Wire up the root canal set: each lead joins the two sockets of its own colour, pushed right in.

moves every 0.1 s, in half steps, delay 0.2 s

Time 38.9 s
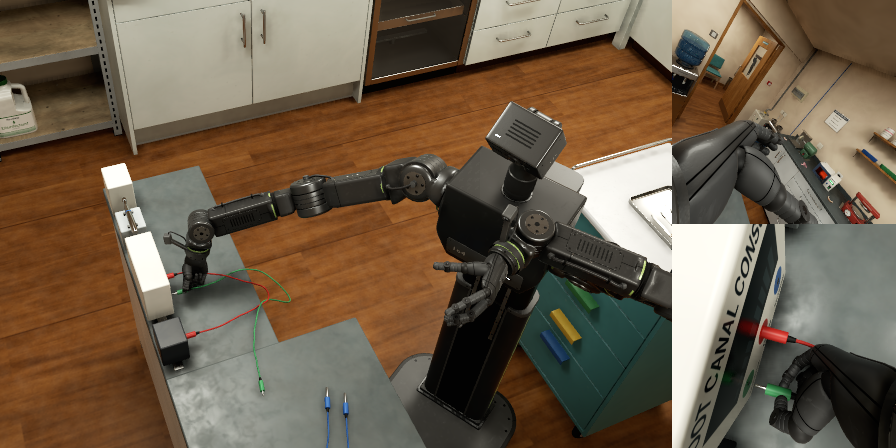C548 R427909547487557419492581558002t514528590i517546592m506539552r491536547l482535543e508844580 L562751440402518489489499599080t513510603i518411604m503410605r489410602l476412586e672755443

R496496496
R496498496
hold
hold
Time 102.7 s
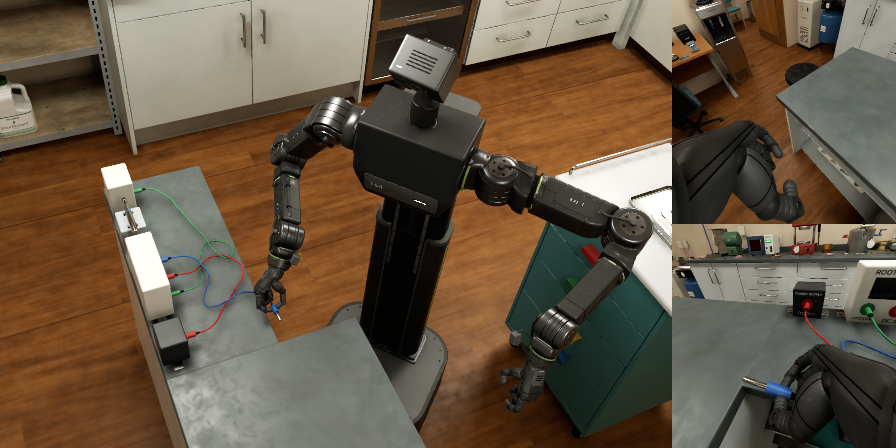C548 R485907537534576444407519469002t514528590i516547592m506538553r492535548l482534543e491866643 L617867458454585524485466593018t513482590i514439592m505464562r491466555l482467550e682805526

R414490593499542479500l500501500e503450564
R413492594499542479500e506450558
R411496595498542480500e507450554
R410496594498544480500e506452547
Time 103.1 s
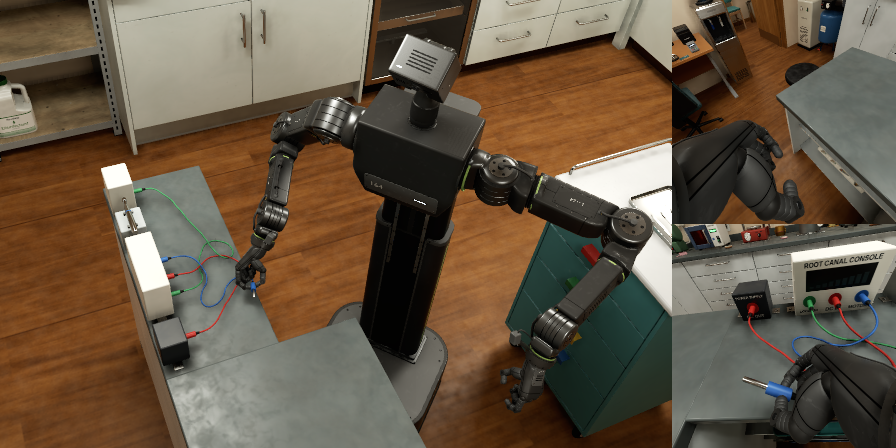C548 R470905553528571436405532493002t513528590i516547592m506538553r491536547l482535543e492858655 L617866458454585524485466593018t513482590i514439592m505464562r491466555l482467550e682805526

R408500595499544479500
R408500595499544479500
R408504595499542479500
R410504591499542479500
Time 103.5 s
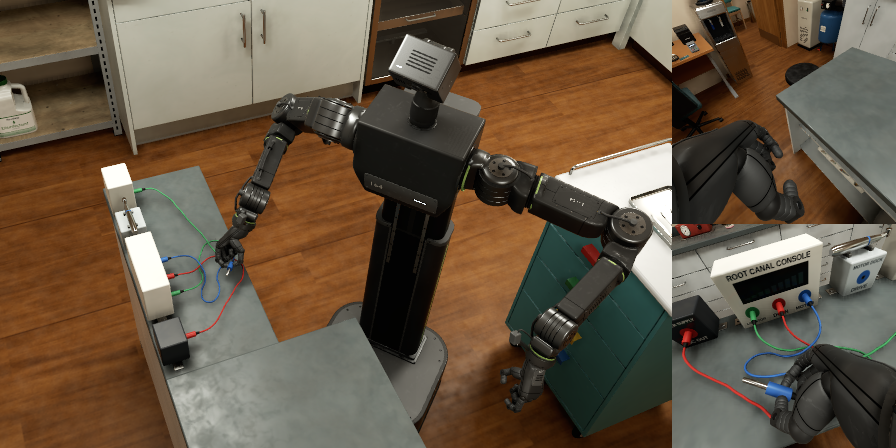C548 R456904567521568429410542514002t513528590i516547592m506538553r491536547l482535543e492849664 L617866458454585524485466593018t513482590i514439592m505464562r491466555l482467550e682805526

R410506588499542479500e504486510
R411506587499544479500e506498503
R414508584501544480500e513518493
R417508578499542479500e507524487
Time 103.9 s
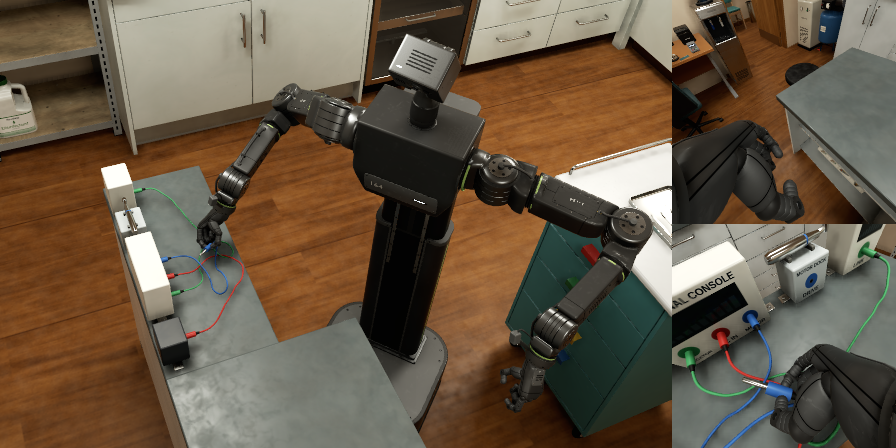C548 R438905584510565425425555538002t513528590i516547592m506538553r491536547l482535543e492843668 L617866458454585524485466593018t513482590i514439592m505464562r491466555l482467550e682805526

R420510576499542479500e493518484
R423510570499542479500e478508485
R426510565501542480500e469502482
R431510558501542480500e465502481
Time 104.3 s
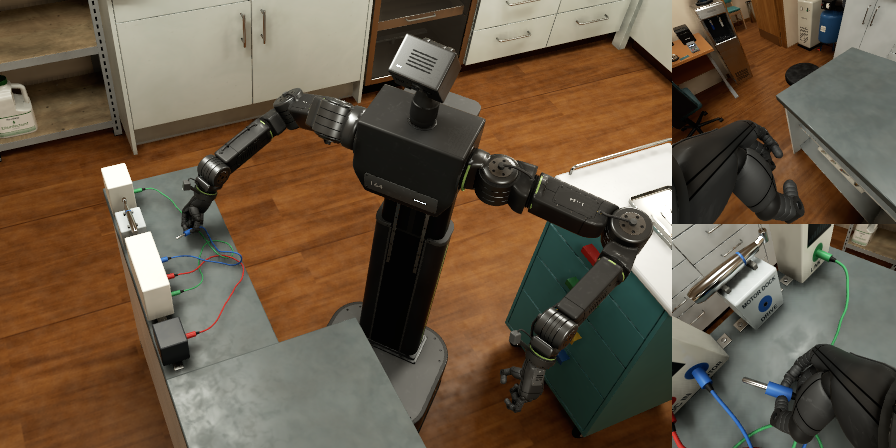C548 R423906598499564423445564554002t513528590i516547592m506538553r491536547l482535543e493846667 L617866458454585524485466593018t513482590i514439592m505464562r491466555l482467550e682805526

R438508548499538482500
R451506535500530486500
R468504525500522489500t506525482r500501500
R484502512t506523484i505479484r500501499
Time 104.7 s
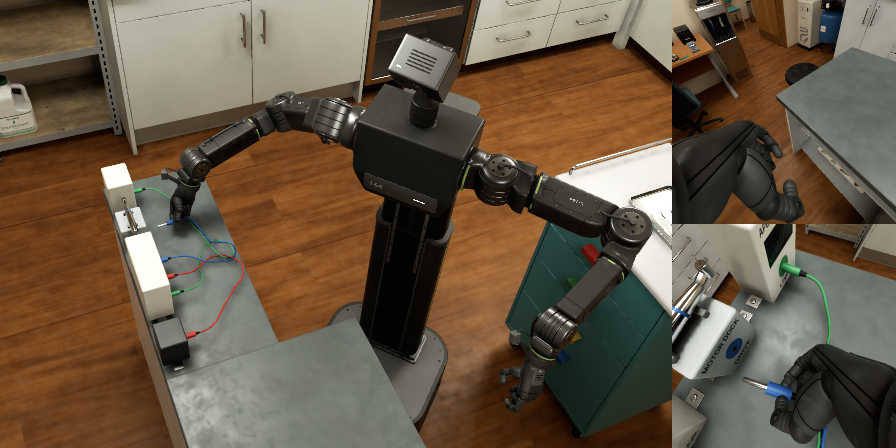C548 R412908607489564424466570563002t513528590i516547592m506538553r491536547l482535543e488846664 L617866458454585524485466593018t513482590i514439592m505464562r491466555l482467550e682805526

R494500506500506497500t505519488i504483488m500501499l500500499
Rt503514492i502487492
Rt502513493i502488493m500500499
R501500501501500501500
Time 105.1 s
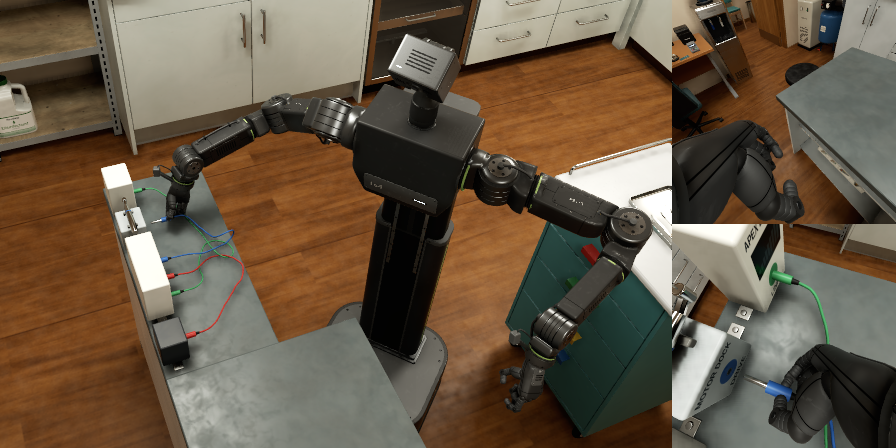C548 R407909610485565425476571566002t515528590i515547592m506538552r491536546l481535542e485847662 L617866458454585524485466593018t513482590i514439592m505464562r491466555l482467550e682805526

Rm500499501
hold
hold
hold
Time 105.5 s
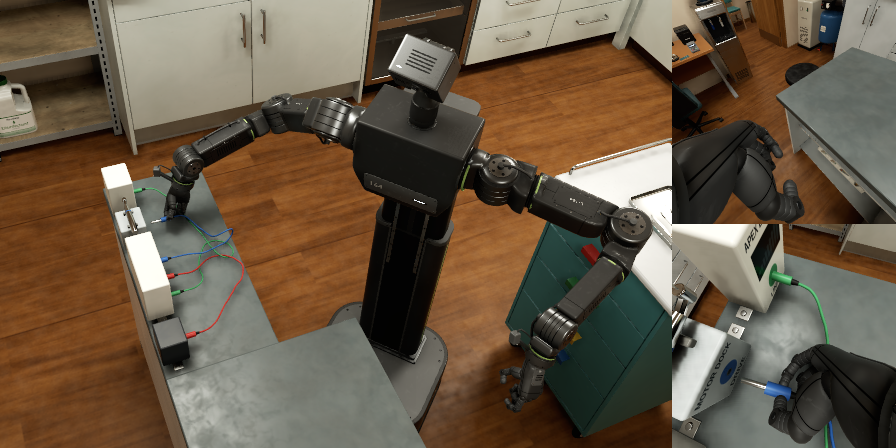C548 R407909610485565426476571567003t514527590i518548592m506538552r491536546l481535542e485847662 L617866458454585524485466593018t513482590i514439592m505464562r491466555l482467550e682805526

hold
R503500500
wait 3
R496500498502504496500
R490500495503510492500
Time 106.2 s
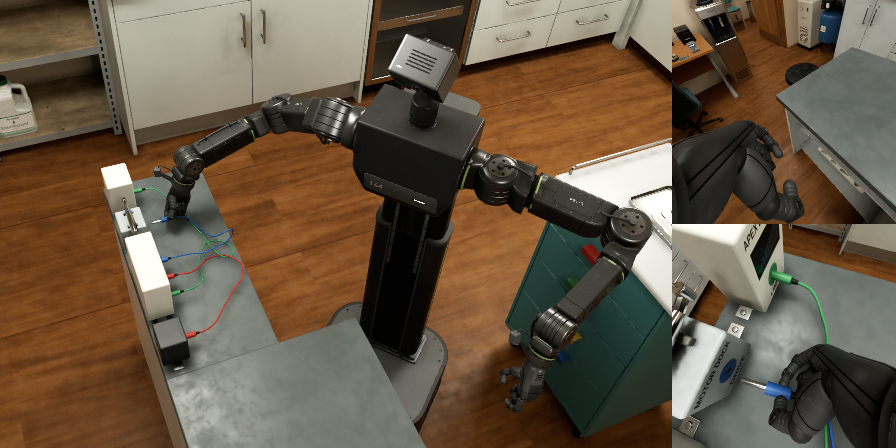C548 R407909610485565426476571567002t514527590i518548592m506538553r491536546l481535542e485847662 L617866458454585524485466593018t513482590i514439592m505464562r491466555l482467550e682805526

R487500493503512489500
R486498491505512490500
R489500494503508492500
R490498495
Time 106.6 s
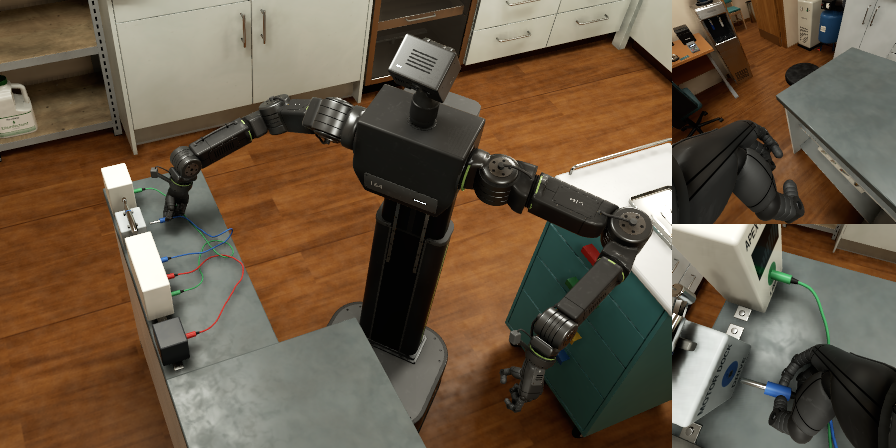C548 R406909609484566427481571568002t514527590i518548592m506538553r491536546l481535542e482847660 L617866458454585524485466593018t513482590i514439592m505464562r491466555l482467550e682805526

R492500497
R492498497
R492498497
R493498498
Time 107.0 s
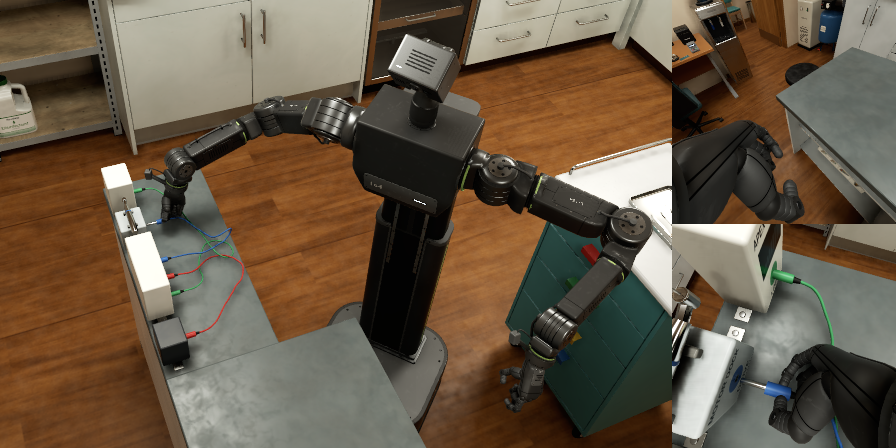C548 R404909608484568429487570570002t514527590i518548592m506538553r491536546l481535542e479846658 L617866458454585524485466593018t513482590i514439592m505464562r491466555l482467550e682805526

R494500500t504513493l501500501
hold
hold
hold
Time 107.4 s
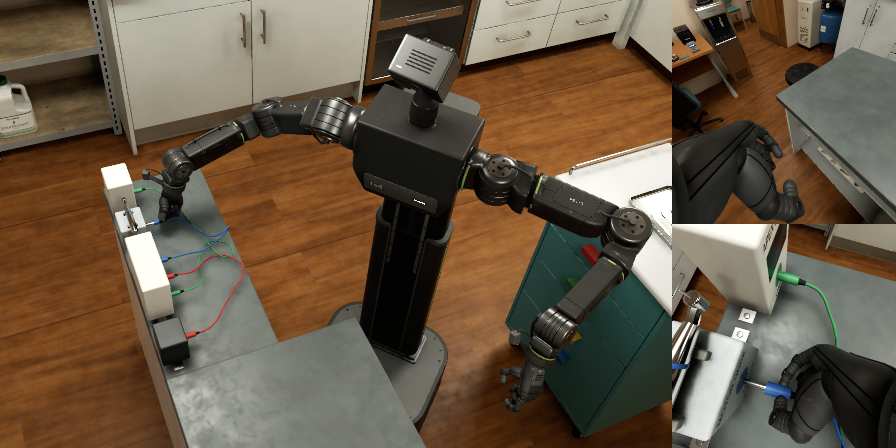C548 R402909607484568429487570570002t514527590i518548592m506538553r491536546l481535542e478846657 L617866458454585524485466593018t513482590i514439592m505464562r491466555l482467550e682805526

hold
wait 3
R494498500
R487498495
R483498494
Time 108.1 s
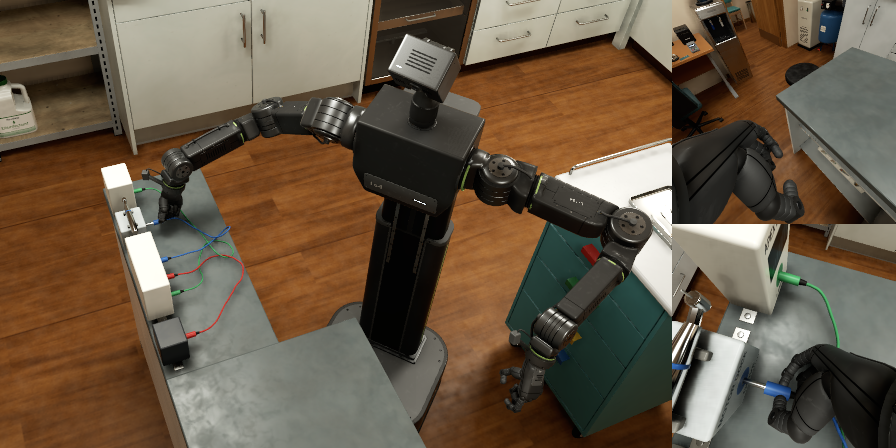C548 R402909607484568429486570570003t515527590i518548592m506538553r491536546l482535543e478846657 L617866458454585524485466593018t513482590i514439592m505464562r491466555l482467550e682805526

R482500492
R480498491t503515492i500486492
R478496488t505517490i501484490
R478498488t505520488i502482488
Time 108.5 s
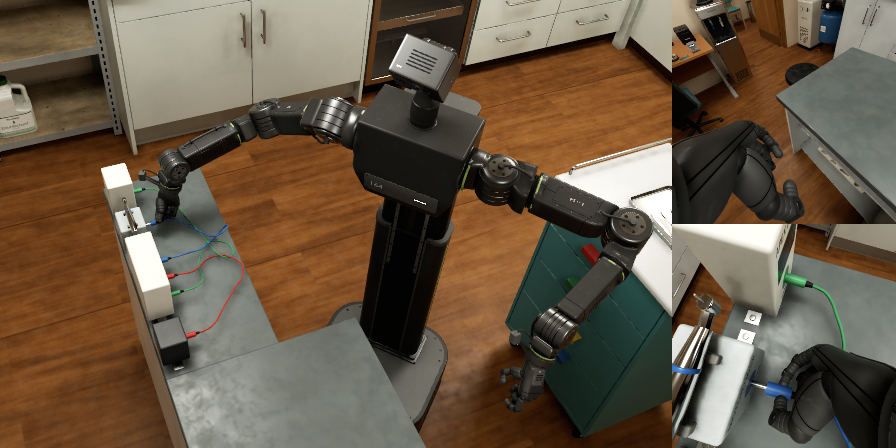C548 R400909607484568429487570570003t514527590i518548592m506538553r491536546l482535543e476846655 L617866458454585524485466593018t513482590i514439592m505464562r491466555l482467550e682805526

R476498489t506522486i504480486
R472498488t506523485i505479485
R471498486t508525483i506477482
R471498486t506524484i506476481
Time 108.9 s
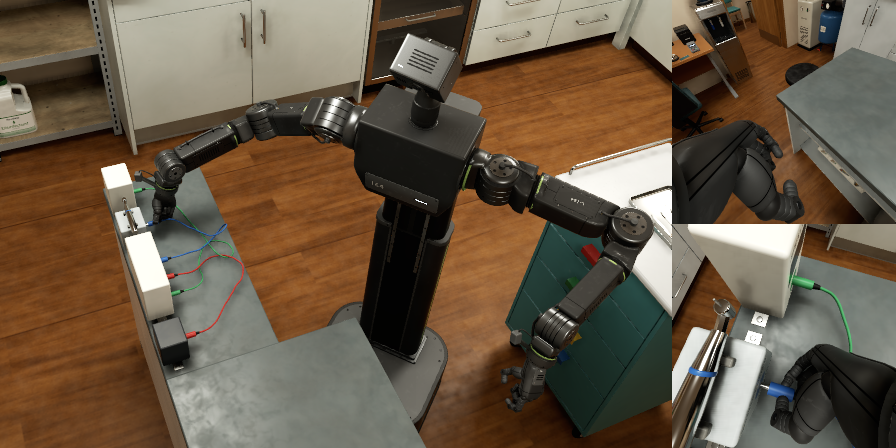C548 R398909605484568429487570570002t512528590i515548592m506538553r491536546l482535543e474846653 L618866459453585524485466593018t513482590i514439592m505464562r491466555l482467550e682805526

hold
R487498493
hold
hold
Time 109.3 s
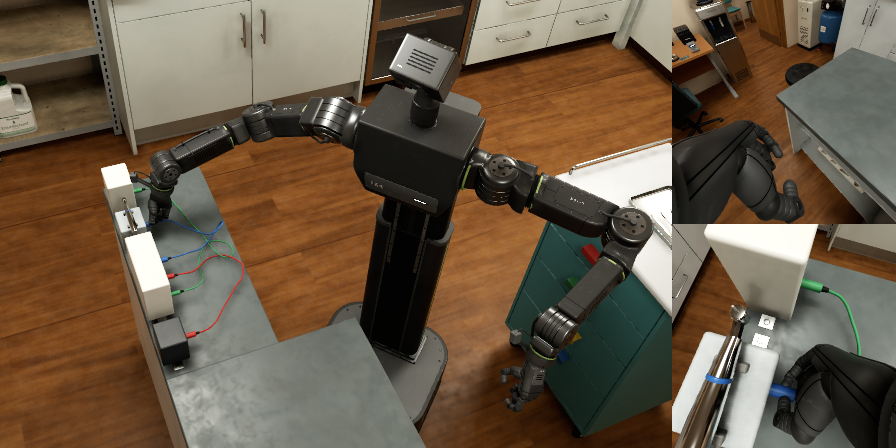C548 R395909604484568429487570570001t511529589i515548592m506538553r491536546l482535543e472846651 L617866459454585524485466593018t513482590i514439592m505464562r491466555l482467550e682805526

R496498498t506518489i505481487
R503498503t502507497i501492496
Rt500499500i500500501
Ri500501500
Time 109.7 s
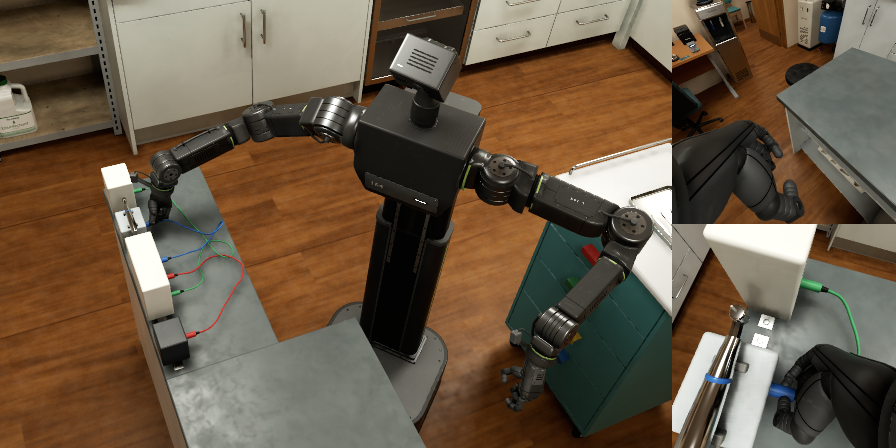C548 R395909604484568429487570570001t511529590i515548592m506538553r491536546l482535543e472846651 L617866459454585524485466593018t513482590i514439592m505464562r491466555l482467550e682805526

Rt500499499i500501499
Rt500498499i500501499
Rt500494501i499506499m500500501r500499501l500499501
Rt501489502i498512499m500499505r500497503l500500502
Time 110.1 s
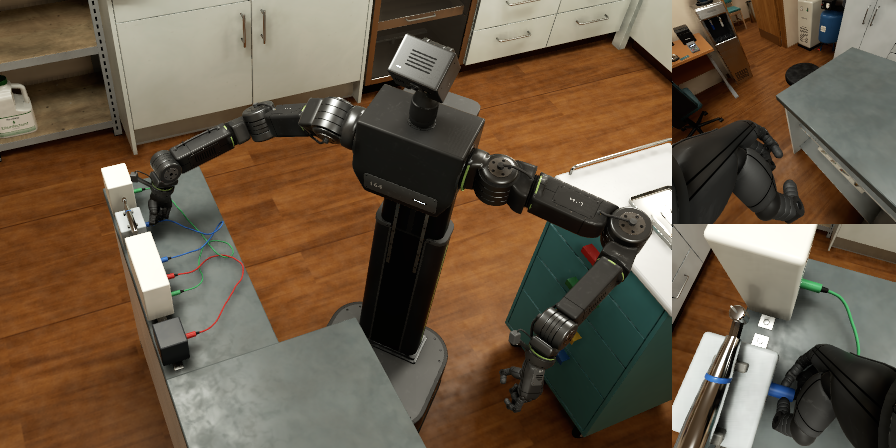C548 R395909604484568429486570570005t510527589i515551592m506538553r491536546l482535543e472846652 L617866458454585524485466593018t513482590i514439592m505464562r491466555l482467550e682805526

R503498503t503493501i499510499m500498506r500499503l500499503
R503492506i500505500m500499506r500500505l501498505
R504484513m499500505r500500505
R506472524i500499500l500500502e508484523
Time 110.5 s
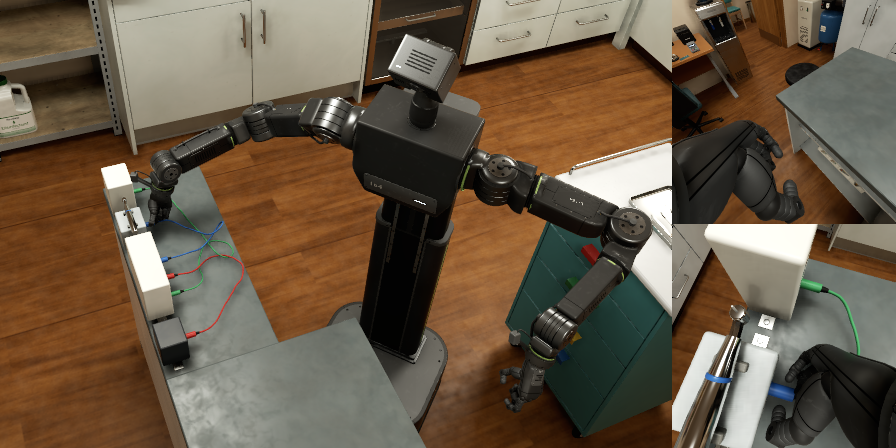C548 R395908604484568429486570570018t512518591i514561591m506536558r491535549l482534545e472846652 L617866458454585524485466593018t513482590i514439592m505464562r491466555l482467550e682805526

R515456530500496500500r500499503l500500501e515478533
R529440530500486500500l500500501e524472543
R543424528500474500500m500500501
R554414528500468500500l500500501
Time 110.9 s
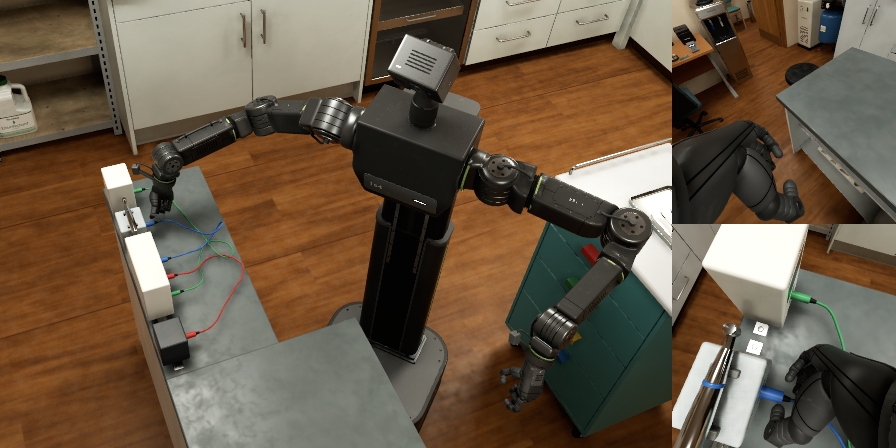C548 R397903608485568428486570570018t513518590i514561591m505536562r492534555l482533549e474844655 L617866458454585524485466593018t513482590i514439592m505464562r491466555l482467550e682805526

R559408530500468500500e541462555
R560410528500468500500e538450555
R553418524500470500500e533452546
R542434518500474500500
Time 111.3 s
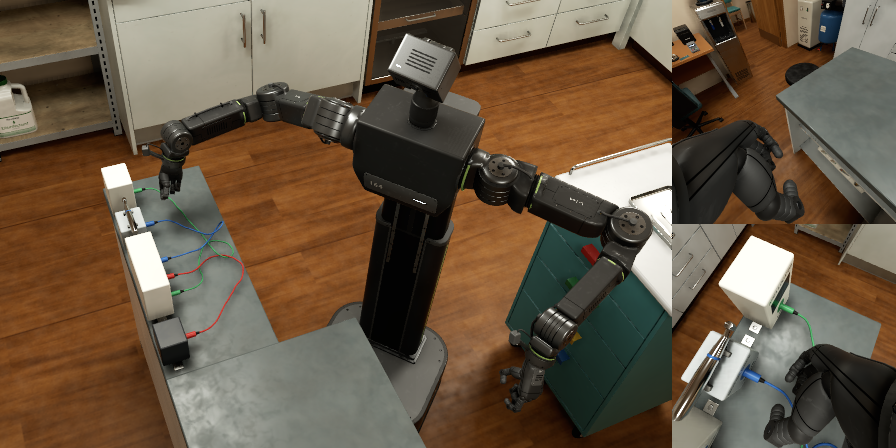C548 R406888613497568427473570567018t513518590i514561591m505536562r491534555l482533550e480838664 L617866458454585524485466593018t513482590i514439592m505464562r491466555l482467550e682805526

R528454512499480499500
R515476507499488499500
hold
hold
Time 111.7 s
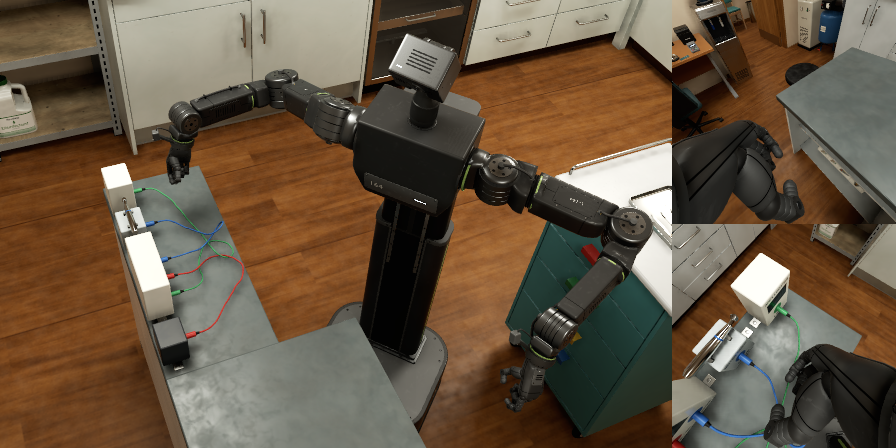C548 R414877616508569428464570562018t513518590i514561591m505536563r491534555l482533550e485832671 L617866458454585524485466593018t513482590i514439592m505464562r491466555l482467550e682805526

hold
R506512478497506500500
R514526454492510500500
R520544426489516500500
R524554409487518498500
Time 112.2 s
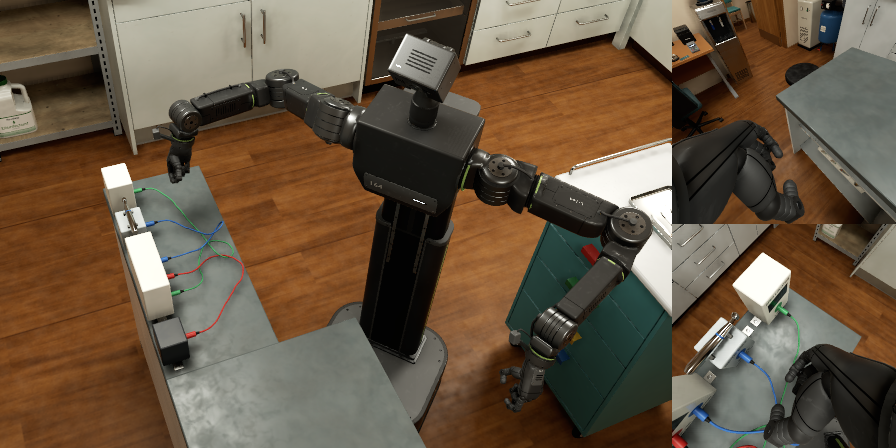C548 R414877616508568427464570561018t513518590i514561591m505536563r491534555l482533550e486832671 L617866458454585524485466593018t513482590i514439592m505464562r491466555l482467550e682805526

R527558397487518498500
R527560395486518500500e482534470
R527560395486518500500
R525562396489518500500
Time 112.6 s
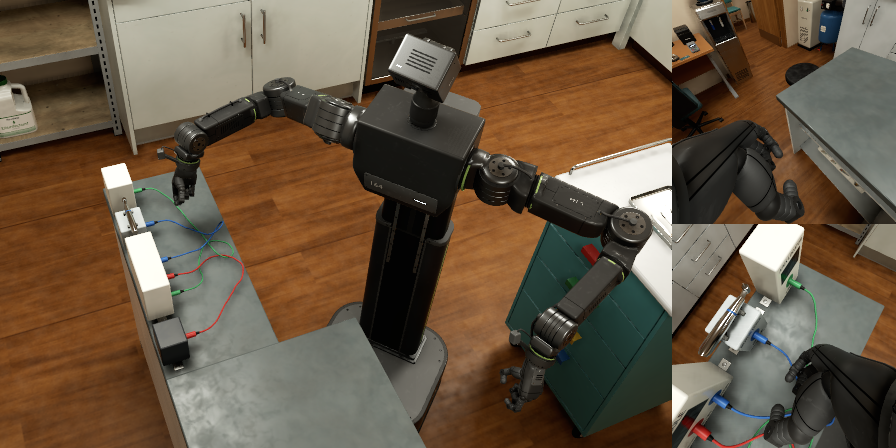C548 R418886601501563422470575560018t513518590i514561591m505536563r491534555l482533550e484838667 L617866458454585524485466593018t513482590i514439592m505464562r491466555l482467550e682805526

R522560399489516500500
R518556403489516500500
R512546420490512498500
R509536439493510498500
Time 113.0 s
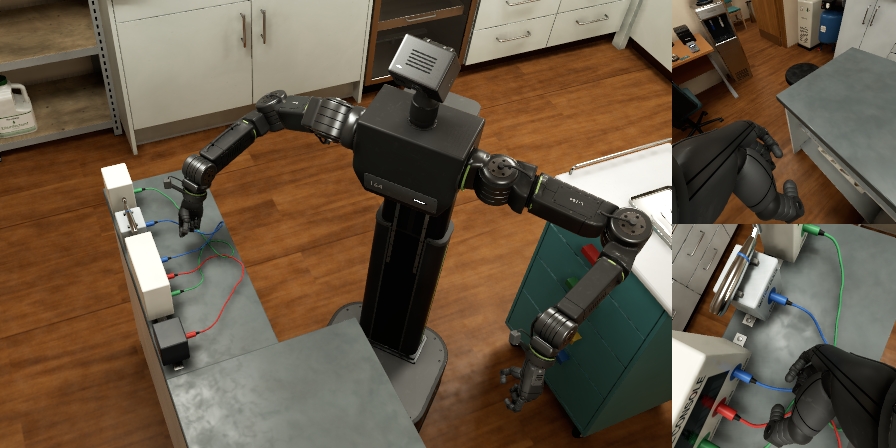C548 R422897582493557418477579557018t513518590i514561591m505536563r491534555l482533550e481845660 L617866458454585524485466593018t513482590i514439592m505464562r491466555l482467550e682805526

R507522466
R503510486
hold
hold
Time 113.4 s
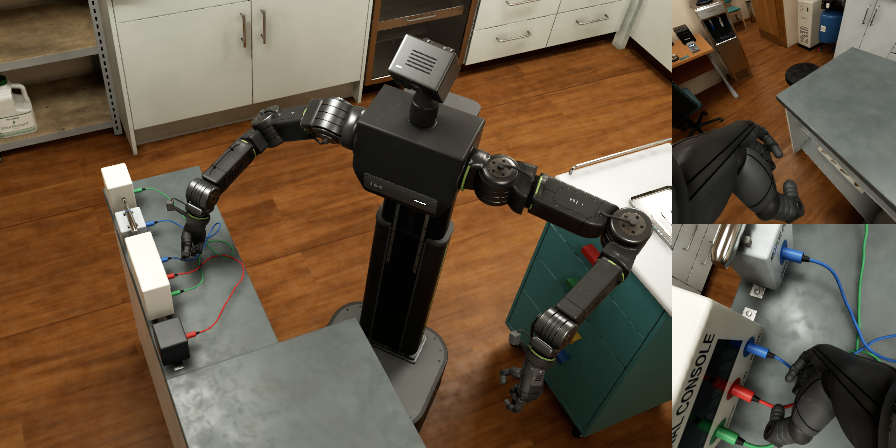C548 R423903570488553416481582555018t513518590i514561591m505536563r491534555l482533550e479852652 L617866458454585524485466593018t513482590i514439592m505464562r491466555l482467550e682805526

hold
R486508483t501505500i500495500
R473516465
R464522454i501495500
R464520457i501495500e470510454
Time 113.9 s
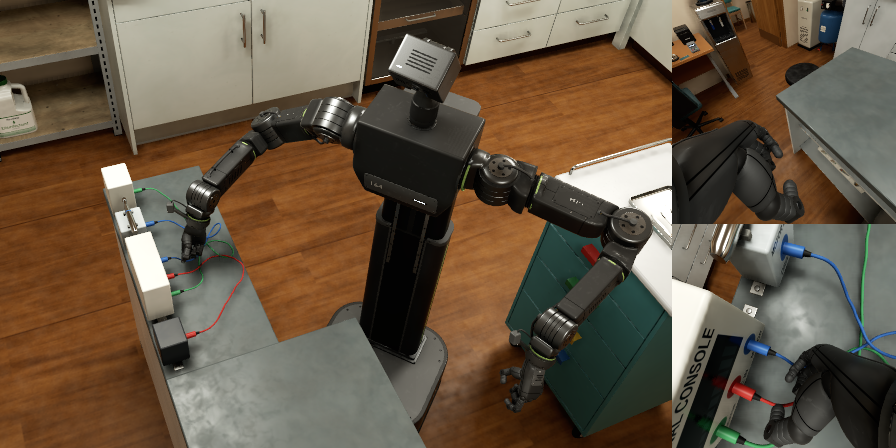C548 R423904568487553416481582554017t513519590i514560591m505536563r491534555l482533550e478852651 L617866458454585524485466593018t513482590i514439592m505464562r491466555l482467550e682805526

R474516467499500501500t500501500e477506464
R482510478t500502500i500495500
R491506484t500503500
Rt501503500i501495500
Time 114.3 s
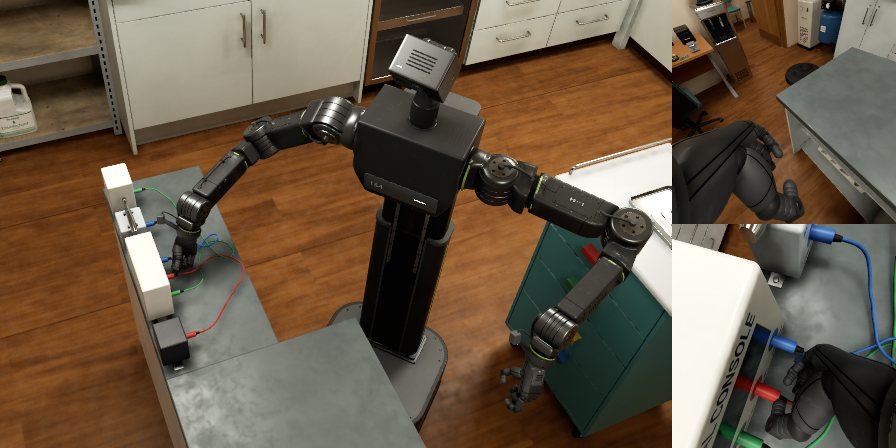C548 R418907562487553416481582555010t514523590i514555592m505536562r491534555l482533550e473854643 L617866458454585524485466593018t513482590i514439592m505464562r491466555l482467550e682805526

Rt500503500i501495500
Rt500498500i501494500
Ri501494499
Ri501494499
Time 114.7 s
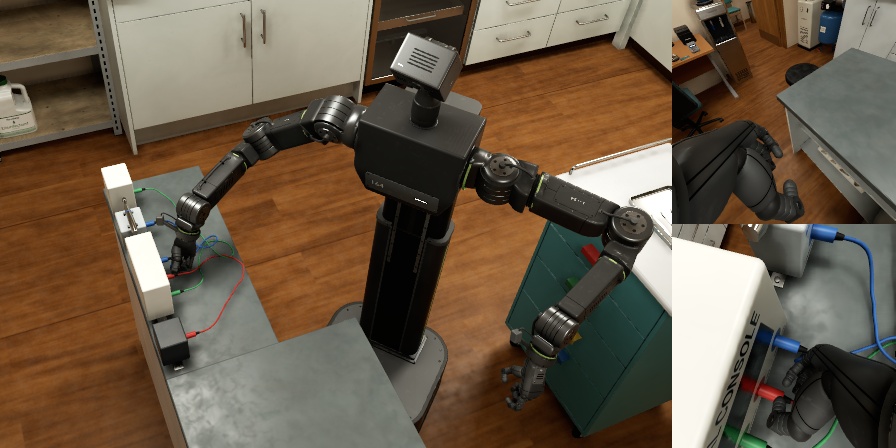C548 R417908561486553417482581555007t515525591i515553592m505536562r491534555l482533550e473855642 L618866459454585524485466593018t513482590i514439592m505464562r491466555l482467550e682805526

Ri501494499
Ri501494499
R493502490i501494499
Ri500498499
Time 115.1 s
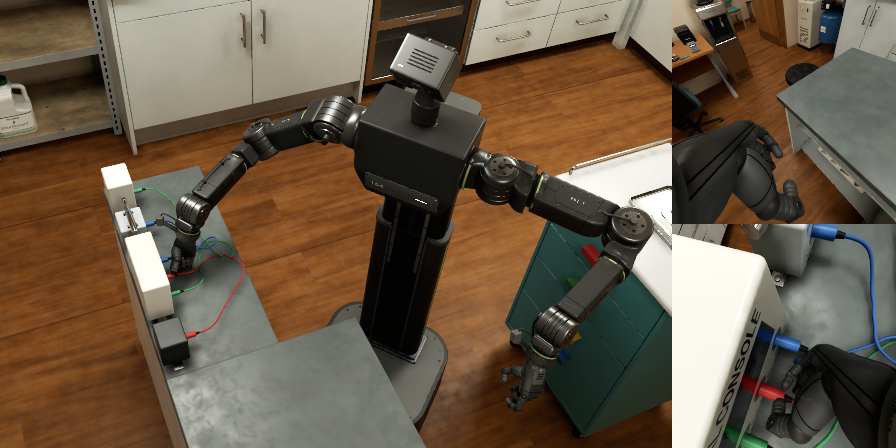C548 R417908561485553417482581555007t514524591i515550592m505536562r491534555l482533550e473855642 L617866459454585524485466593018t513482590i514439592m505464562r491466555l482467550e682805526

R492502491t501509497i502492495m500500499r500500499
R488502490t502518492i504484489m500500498r500500498l501500498
R482502487t503524485i505478482m500500497r500500497
R478502485t504525484i506477480
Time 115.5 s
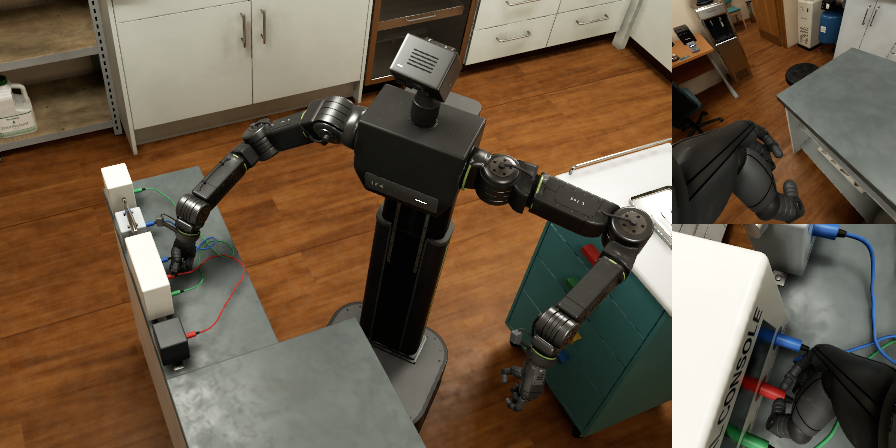C548 R417908560485553416482582555005t514524590i515548592m505536562r491534555l482533550e473855642 L617866459454585524485466593018t513482590i514439592m505464562r491466555l482467550e682805526

R475502485t504525483i506476480m500500497r500500498l500500498
R475502485r500500498
Rt505525482i507475479m500500497r500500498l500500498
Rt506525483i507473478r500500498l501501498
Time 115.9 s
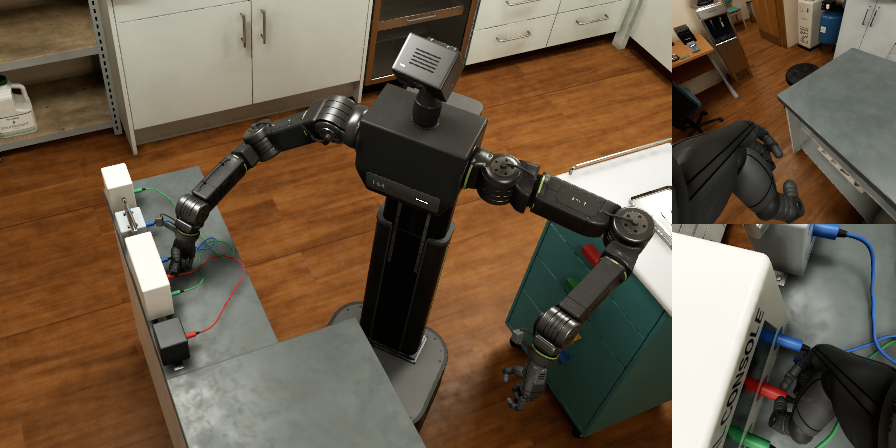C548 R417908560485553416482582555003t513526591i515548592m505536559r492534552l482533547e472855641 L618866459453585524485466593018t513482590i514439592m505464562r491466555l482467550e682805526

Ri507473477m500500497r500500498
hold
R487502495t506522486i506474479l500500499
R493500498t504513494i503485489m500500502r500500501l500499501
